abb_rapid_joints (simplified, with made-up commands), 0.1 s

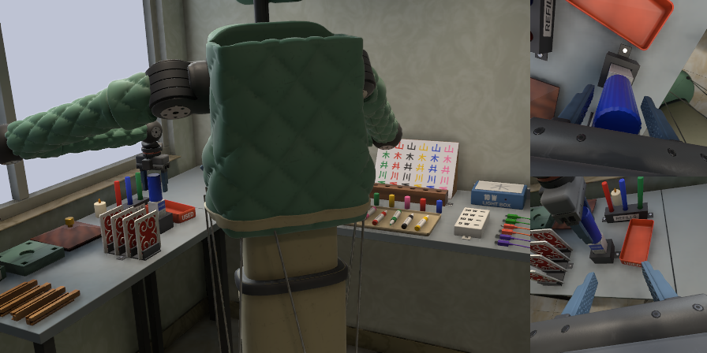R joints 54 36 -80 131 34 -56 -145, 569 103 231, 37 66 -65, 87 -49 0, 66. L joints 57 62 -75 124 69 -86 -156, 597 294 159, 0 0 -100, -59 -81 0, 70. Torso joints 874. Base. Camera -1462 374 771, 93 -22 -28, -24 -97 -5
T_ROB_R: MoveAbsJ [54.3,36.2,-79.7,130.8,34.2,-56.5,-145.1], v10, fine, tool0;
T_ROB_R: g_MoveTo 65.8;
T_ROB_L: MoveAbsJ [56.7,62.4,-75.5,123.8,68.6,-85.7,-155.7], v10, fine, tool0;
T_ROB_L: g_MoveTo 69.8;
Set_torso [874.2];
Set_base [0.0,0.0,0.0];

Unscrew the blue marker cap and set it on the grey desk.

T_ROB_L: MoveAbsJ [57.3,62.5,-76.3,123.8,68.8,-85.3,-167.4], v40, fine, tool0;
T_ROB_L: g_MoveTo 29.8;
Set_base [0.0,-0.1,0.0];
